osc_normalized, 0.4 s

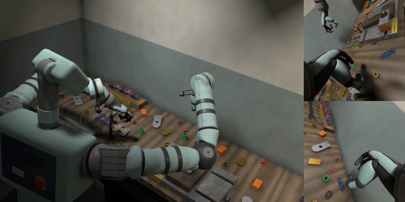R 610 -306 175, 0 0 -100, 91 41 0, 19, tips 14 17 91, 14 61 92, 5 37 62. L 413 -59 117, 0 -1 -100, -65 76 -1, 22, tips 14 -16 91, 14 -64 91, 5 -36 62. Base. Camera -497 -643 942, 75 37 -55, 46 -89 4

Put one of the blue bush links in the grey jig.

[0.000, -0.002, 0.000, 0.000, 0.000, 0.000, 0.54, 0.000, 0.000, 0.000, 0.000, 0.000, 0.000, 0.000, 0.000, 0.000, -0.265, -0.488, -0.184, 0.027, -0.002, -0.299, 0.46, 0.000, 0.000, 0.000, 0.000, 0.000, 0.000, 0.000, 0.000, 0.000, 0.000, 0.000, 0.000]
